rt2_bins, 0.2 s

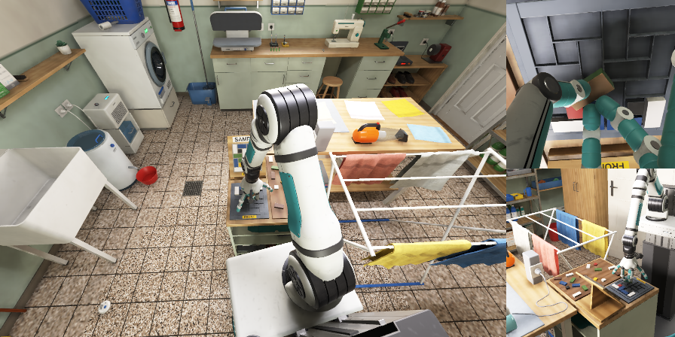R 492 59 63, 0 0 -100, 94 34 0, 11, tips 0 -14 146, 100 -32 139, 7 12 146, -7 12 146, -99 -32 139. Base. Camera 16 171 885, 61 -15 -78, -24 -97 0

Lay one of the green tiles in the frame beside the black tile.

0 139 88 131 128 129 132 255 128 129 127 124 129 130 127 127 128 129 127 127 131 129 129 128 128 128
